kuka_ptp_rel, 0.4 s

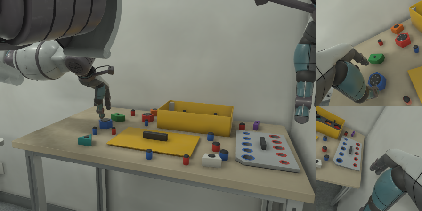R joints 39 147 -41 141 46 -5 83, 444 -464 237, 0 0 -100, 100 0 0, 119, tips 21 -14 152, 30 130 154, 6 130 155. L joints 85 61 -72 140 31 -104 101, 564 240 74, 5 2 -100, -85 -52 -5, 29, tips 28 -37 154, 30 -130 154, 8 -43 95. Torso joints 409. Base. Camera -99 -505 351, 79 56 -25, 58 -81 2

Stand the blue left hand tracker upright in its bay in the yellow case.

L: PTP_REL {A1 -1.33, A2 -0.34, A3 -0.83, A4 -0.69, A5 -2.31, A6 0.39, A7 0.62}
L: GRIP(28.8)
L: SET_thumb({thumb_x 0.0, thumb_y -0.2, thumb_z -1.0})
L: SET_index({index_x 0.0, index_y -2.0, index_z -1.0})
